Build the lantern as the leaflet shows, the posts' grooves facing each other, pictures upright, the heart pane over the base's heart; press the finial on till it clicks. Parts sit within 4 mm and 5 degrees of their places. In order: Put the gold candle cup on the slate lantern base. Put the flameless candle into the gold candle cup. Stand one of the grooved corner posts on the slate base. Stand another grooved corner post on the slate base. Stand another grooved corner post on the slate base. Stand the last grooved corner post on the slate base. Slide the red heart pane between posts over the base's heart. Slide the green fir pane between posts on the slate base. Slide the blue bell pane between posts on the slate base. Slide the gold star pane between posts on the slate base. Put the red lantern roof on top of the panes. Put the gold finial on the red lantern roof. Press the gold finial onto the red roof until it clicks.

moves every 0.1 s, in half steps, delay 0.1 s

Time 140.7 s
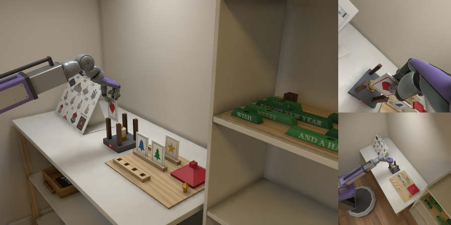C521 R434619594509599493578497562000t514539622i523552620m507553623r492529563l483531556e391575562

R500506496
R498506496
R498506498
R500506498
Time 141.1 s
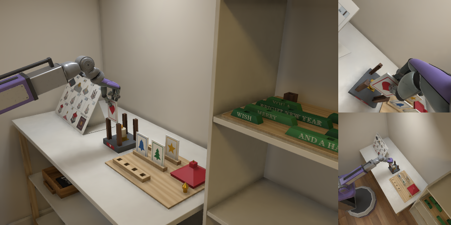C521 R434620594508599493578498562000t514539622i523552620m507553623r492529563l483531556e391576562

R500504498
R500504498
hold
R500500496
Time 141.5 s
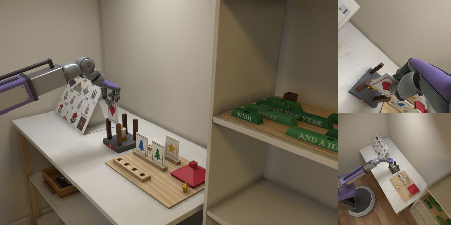C521 R434622594509599493578498562000t514539622i523552620m507553623r492529563l483531556e391578562

hold
hold
hold
R500512498
R500528498t503518492m499490495
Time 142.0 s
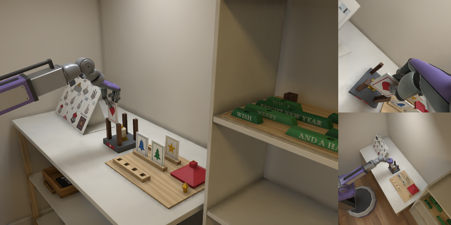C521 R434622594509599493578497562000t514539622i523552620m507553623r492529563l483531556e391578562

R500548498
R500560498
R498568498
R498568496
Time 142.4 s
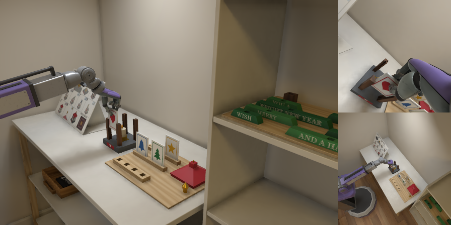C521 R434633594508599493578498562000t515539622i523552620m507553623r492529563l483531556e391586562

R500558496
R500544498
R500532498
R498522498
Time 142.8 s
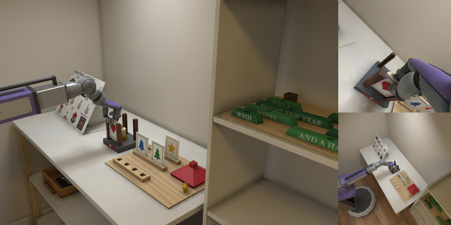C521 R434645594508599493578498562000t515539622i523552620m507553623r492529563l483531556e391596561

R500510496
hold
Ri499495499
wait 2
Rt501510496i500497499m499495497r499500500
Rt500499500i500499500m500499500r500500501
Ri500501500m500501500r501500500
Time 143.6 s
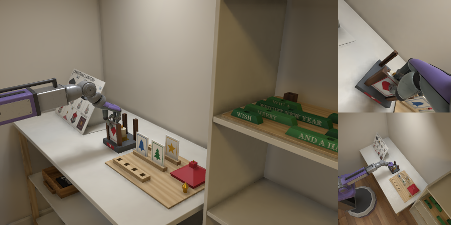C521 R434647594509599493578497562000t515539622i523553621m507553623r492529563l483531556e391599561

Rr500500499
Rt500500499m500501500r500500499
Rt500499500i500501501m500501500
Rt500495500i500505502m500505500r500500501
Rt500493500i500508502m500509500r499501506l500500502
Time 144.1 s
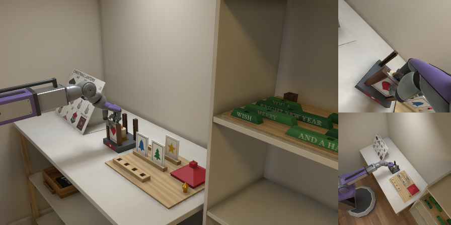C521 R434647594509599493578497562004t515536622i523555621m507555623r493529564l483531556e391599561

Rt500496500l499500507
Rt500499500m499504500r499502510l499501511
Rt500501500i501502500r499502508
Rr500501503l500501503
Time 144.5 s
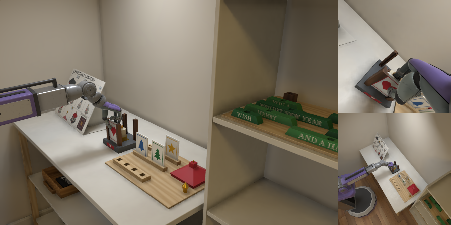C521 R434647594509599493578497562016t515531622i523562623m507563623r492530573l482531565e391599561

Rr500501503l500501502
Rl500501502
Rl500500504
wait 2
R498478498
R500454498t500499500i500501500m500501499
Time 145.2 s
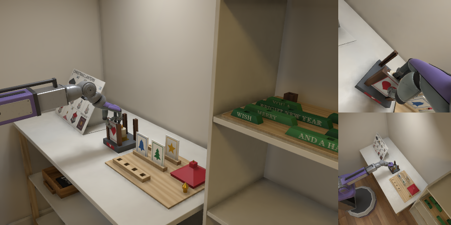C521 R434647594509599493578497562016t515532622i524563623m506563623r492532578l482532570e391599561

R509434489t500497500i500503500m500503499
R522426477500498502500
R544444457m500502500
R566470438502498504500
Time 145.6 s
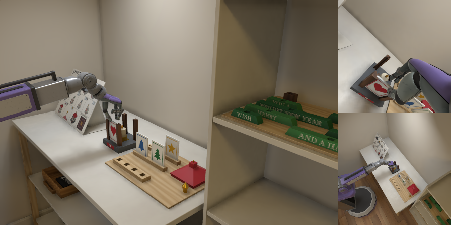C521 R436636592508599493578498563021t515529622i524565623m506566622r492532578l482532570e393589560

R577494429
R578506427504498504500
R576510427
R576510427502498502500
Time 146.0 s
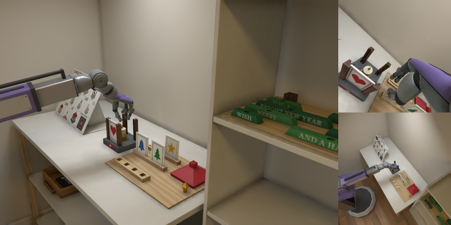C521 R451633579506600495577499564022t515529622i524566623m506566623r492532578l482532570e407587548

R576512427502498504500
R576512427502498504500
R578510425502498502500
R576510427502498502500
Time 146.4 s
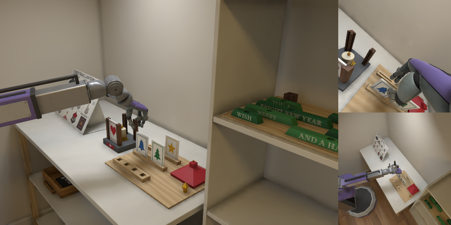C521 R467636564503600497576500565022t515529622i524566623m506566623r492532578l482532570e424589535

R573510430502500502500
R567510436502500502500
R555508448502498502500
R540504461
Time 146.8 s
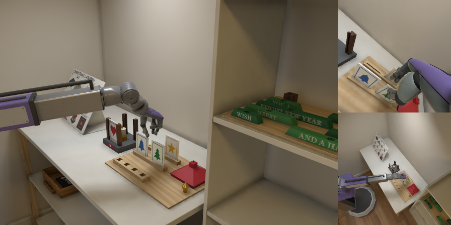C521 R483638550501600499575500566022t515529622i524566623m506566623r492532578l482532570e439590523

R521502475500500500500
hold
hold
hold
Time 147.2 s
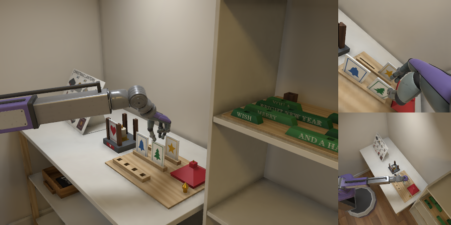C521 R488639544500600500575500566022t515529622i524566623m506566623r492532578l482532570e445591518

hold
hold
R498496500
hold
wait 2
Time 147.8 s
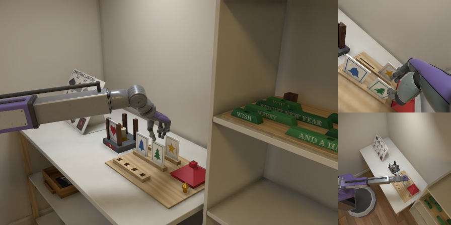C521 R488639545500600500575500566022t515529622i524566623m506566623r492532578l482532570e445591518

R498520500
R498540500
R498546500
R500540500
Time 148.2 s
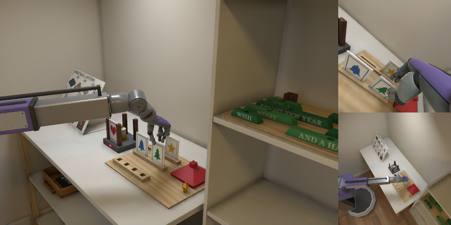C521 R488645545500600500575500566022t515529622i524566623m506566623r492532578l482532570e445595519

R498532500
R498522498502500500500
R498510498
hold
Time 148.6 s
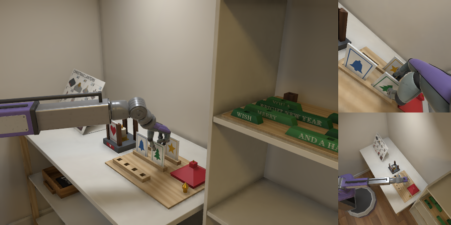C521 R488651545500600500575500566022t515529622i524566623m506566623r492532578l482532570e445601519

hold
Rt500504500i500494499m500497500
Rt500505500i500492498m500496500
Rt500505500i500494499m500496500
Rt500504500m500496500
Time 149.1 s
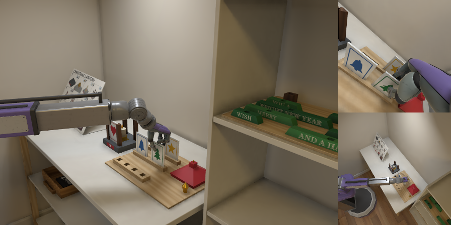C521 R488651545500600500575500566013t515533622i524559622m506563623r492532578l482532570e445602518

Rt500504500i500501500m500496500
Rt500504500i500498499m500496500
Rt500504500i500499500m500496500
Rt500504500i500501500m500496500
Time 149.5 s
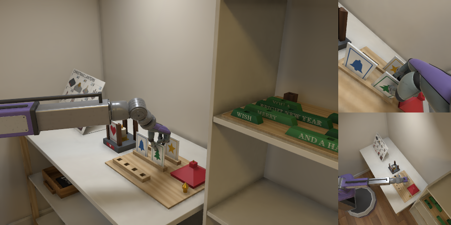C521 R488651545500600500575500566005t515537622i524558622m506558623r492532578l482532570e445602518

Rt500504500m500496500
Rt501500500i500499500m500499500
Rt500499500i500495499m500501500
hold
Ri500495499
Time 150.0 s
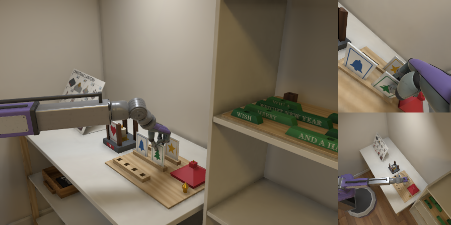C521 R488651545500600500575500566003t515539622i524557622m506557623r492532578l482532570e445602518

Rt501508497i499498499m500496498r500499499l501500500
Rt502516494i498495499m499492497r500499496l501500497
Rt503521490i498493497m499490495l502499496
R498492498t502519491i498492497m499491496r500499496l502499496
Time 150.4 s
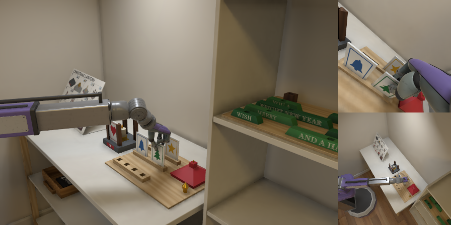C521 R488651545500600500575500566000t515540622i524555621m506555622r492531576l482532568e445602518

R498482498i498491497r500499496l502500496
R498474498t502518492r500499496l501499496
R500472500r500499496l501499496
R500476500r500499496l501499496
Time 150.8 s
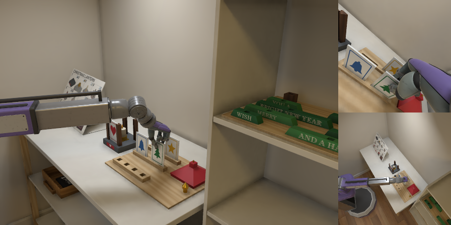C521 R488649545500600500575500566000t515541621i523555621m506555622r492530572l483531564e445599518

Rr500499496
Rr500499496l501500498
R498498498r500499496
hold
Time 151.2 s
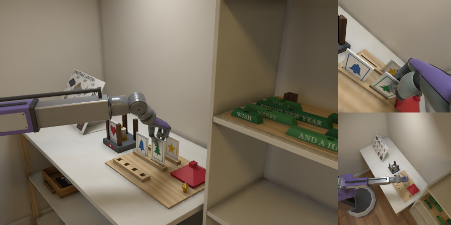C521 R488646545500600500575500566000t515541622i523554621m506555622r492528567l484530559e445597519

R498494498r500500497l500501499
R498474498
R498448500
R496420502500502500500r500500497l500501500
R494402505500506500500
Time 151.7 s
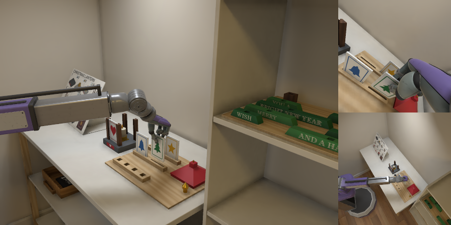C521 R488641545500600500575500566000t515541622i523554621m506555622r492528565l483530557e445593519

R489392509500512500500
R486390516500516500500
R479400525500524500500
R471418531500532500500
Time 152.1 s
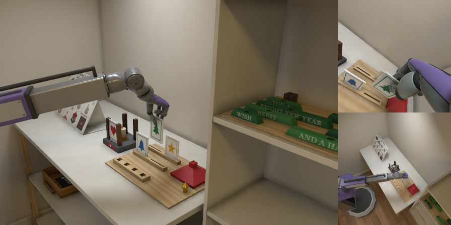C521 R486620547500600500580500560000t515541622i523554621m506555622r492528564l483531557e442575522

R468446536500536498500
R468472536500538498500
R468492538502538498500
R468502538502538498500
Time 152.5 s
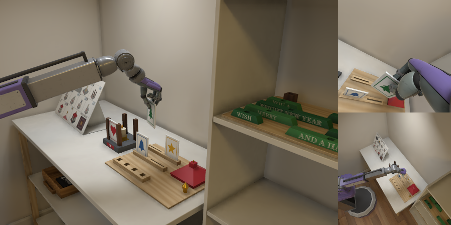C521 R480608555501600500592499538000t515541622i523554621m506555622r492528564l483531557e433565533

R466506538500538500500
R468508538500538500500
R468508538500538498500
R468508536498538498500
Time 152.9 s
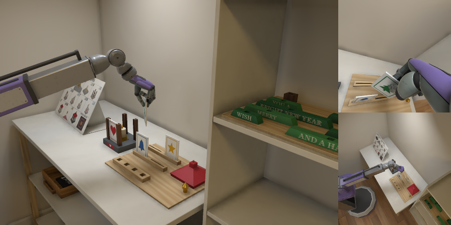C521 R474609563502600501599498511000t515541622i523554621m506555622r492528564l483531557e424566545

R468508536498538500500t502518492m500490495r499501499
R468508538500538500500
R468506538500538500500
R468506538500538500500
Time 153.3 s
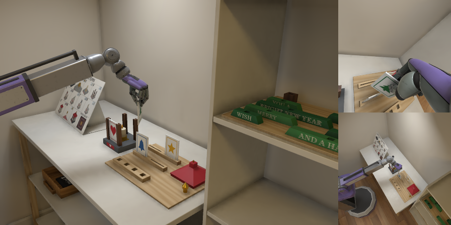C521 R467611571503600500599497484000t515540622i523554621m507554622r492529564l483531557e417568559

R468508538500538500500
R468508538498538500500
R468508536498538500500
R468508536498538500500i499493498
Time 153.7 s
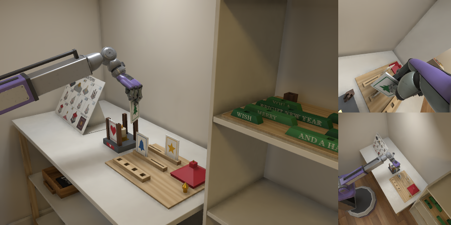C521 R461613579503600499590497457000t515540622i523554621m508554622r492529564l483531557e413570574

R470508536500536500500
R470506536500536500500
R472506535498536500500
R475506529498532500500
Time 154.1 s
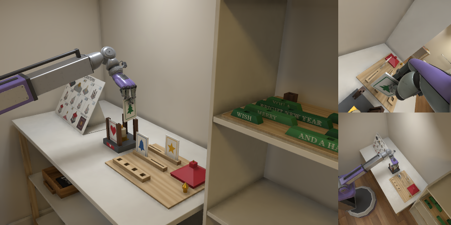C521 R454615587503600498575496434000t515540622i524554621m508554622r492529564l483531557e411572587

R482510518500520500500
R489510507500510500500
R496506500
hold
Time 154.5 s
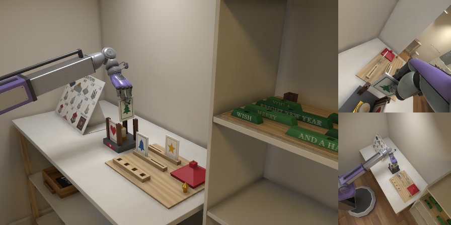C521 R450618592503600496563495423000t515540622i524554621m508554622r492529564l483531557e411574596

R500498498
hold
hold
Rt503519492i498494498m498489495
hold
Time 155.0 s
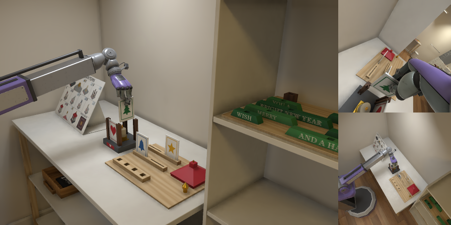C521 R451618592503600496563495423000t515540622i524554621m508554622r492529564l483531557e411574596

R499496494
hold
hold
hold
R504500496503500506500
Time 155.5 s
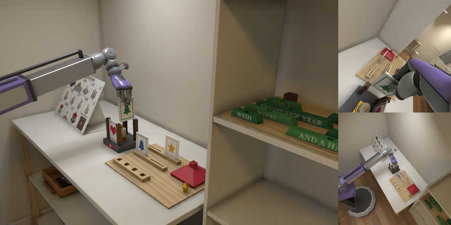C521 R451618592503600496563495423000t515540622i524554621m508554622r492529564l483531557e411574596

R506502495505500509500
hold
hold
hold
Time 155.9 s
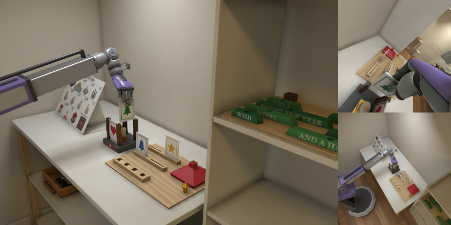C521 R451619592498600498563500423000t515540622i524554621m508554622r492529564l483531557e413573595

R498500498
R498502498
R498504498
R500504498t503519491i499495498m497489494
R500506498
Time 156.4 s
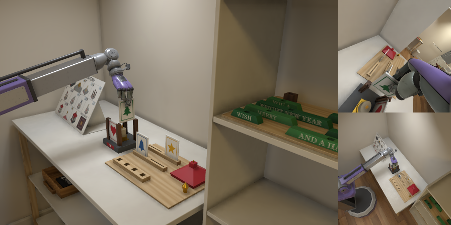C521 R451619592498600498563500423000t515540622i524554621m508554622r492529564l483531557e413574595

R500506496
R498506496m500491495
R498506496
hold
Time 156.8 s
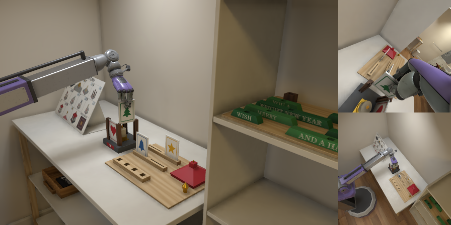C521 R451621592498600498563500423000t515540622i524554621m506554622r492529564l483531557e413576595

hold
hold
R500490498
R500484498
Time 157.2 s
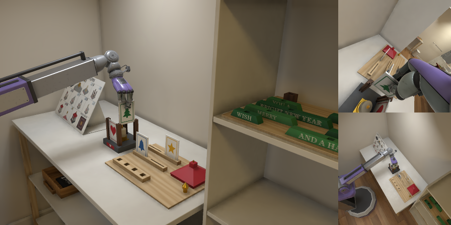C521 R451622592498600498563500423000t516540622i524554621m507554622r492529564l483531557e413576595

R500480496
R500482496
R498486496
hold
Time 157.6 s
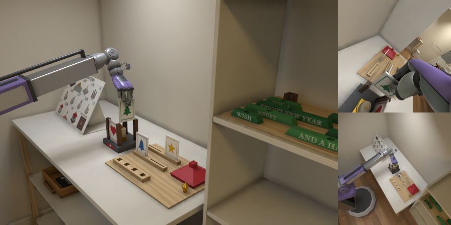C521 R451619592498600498564500423000t516540622i524554621m507554622r492529564l483531557e413574595

hold
R500498498
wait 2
R500498496504496500500
R500498496506492499500
R499498494504492500500
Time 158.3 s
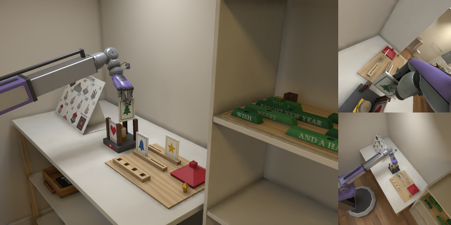C521 R451619592498600499564500423000t516540622i524554621m507554622r492529564l483531557e413573594

hold
hold
Rt502519491m498490494
hold
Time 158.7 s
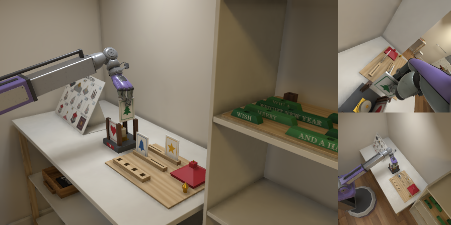C521 R451619592499600500567501426000t516540622i524554621m507554622r492529564l483531557e412573593

R500498498
R500502498m501491496
R500504498
R500506498
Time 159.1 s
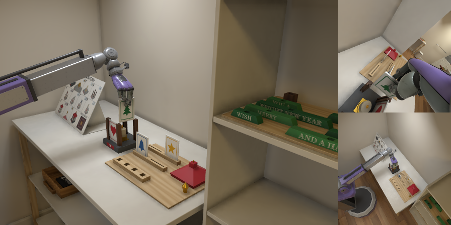C521 R451619592499600500567501426000t515540622i524554621m505554622r492529564l483531557e412573593

R498506496t502518491m499490494
R498506496
R500504496
R500504498
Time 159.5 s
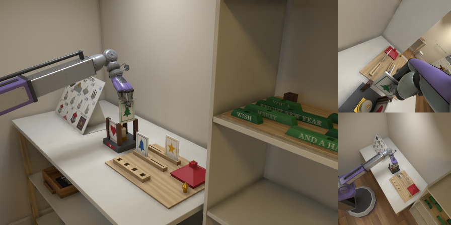C521 R451621592499600500567501426000t516540622i524554621m508554622r492529564l483531557e412575593

R500504498
hold
hold
hold
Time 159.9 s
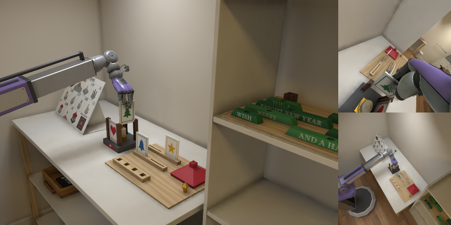C521 R451622592499600500567501426000t516540622i524554621m508554621r492529564l483531557e412576593

R498512496
R498530496
R500546496
R500558498
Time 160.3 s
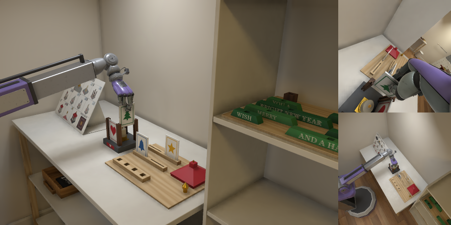C521 R451627592499600500567501426000t516540622i524554621m508554621r492529564l483531557e412579593

R500566498
R498570496
R498558496
R500544496
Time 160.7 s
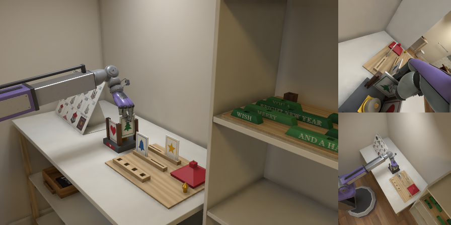C521 R451641592499600500567501426000t516540622i524554621m508554621r492529564l483531557e412591593

R500530498
R500522498
hold
R498502496
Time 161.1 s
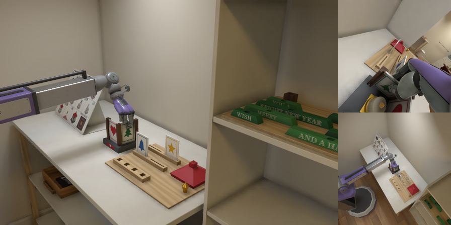C521 R451647592499600500567501426000t516540622i524554621m508553621r492529564l483531557e412598593

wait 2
Rt501514494i499496499m498492496r500500499
Rt500505498i500499500m499497499
Rt500499500i500501500m500501500r499500500
Rr499500500
R500500498i500501500m501501500r500500499
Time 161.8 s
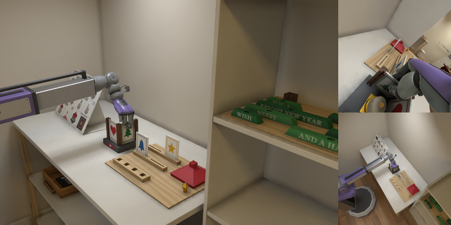C521 R451647592499600500567501426001t515538622i524555621m508555622r492529564l483531557e412598592

Rt500499500m500501500r500500499
Rt500497500i500503501m500503500
Rt500493500i500508502m500507500r500500503l500500504
Rt500495500m499506501
Ri499504501r500501509l500500509
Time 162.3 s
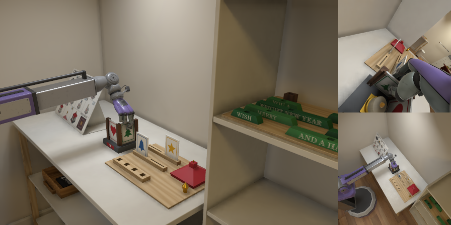C521 R451648592499600500567501426009t515535622i524559622m508559622r492529565l482531558e412598593

Rl501499507
Rm499501500l500501507
Rr499501503l500502505
Rr499501503
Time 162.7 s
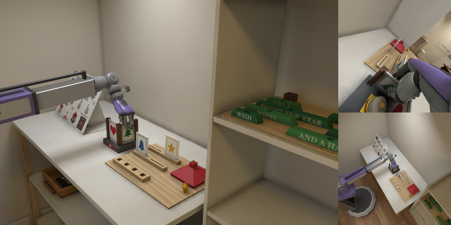C521 R451648592499600500567501426016t515532622i523563623m507562623r492530574l482531566e412598593

hold
Rr500501501l500500502
R500486498
R500464498
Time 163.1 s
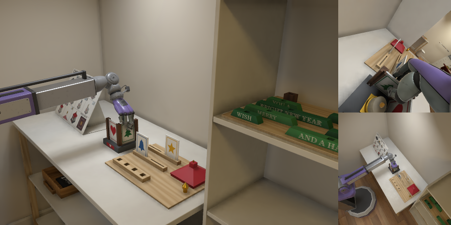C521 R451647592499600500567501426016t515532622i523564623m506563622r491531578l482532570e412598593

R501450494500496500500t500497500i500503500m500503500
R505448487500486500500
R508458483500476500500
R512478479500468500500
